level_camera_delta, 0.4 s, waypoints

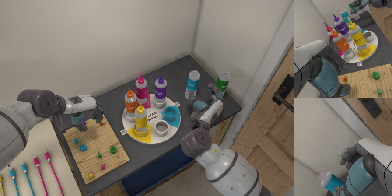R 212 820 628, -26 20 95, 97 1 26, 62, tips 21 17 153, 34 99 154, 9 100 154. L -223 800 471, 1 100 -2, -68 0 -73, 36, tips 22 -30 153, 34 -86 154, 9 -86 154. Base. Camera 1757, -1 81 59, 100 1 0

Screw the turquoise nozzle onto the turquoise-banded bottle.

R500500500500500500499t500500500i500500501m500500500 L441552462501439501499t500500500i500500500m500500500 B500500500
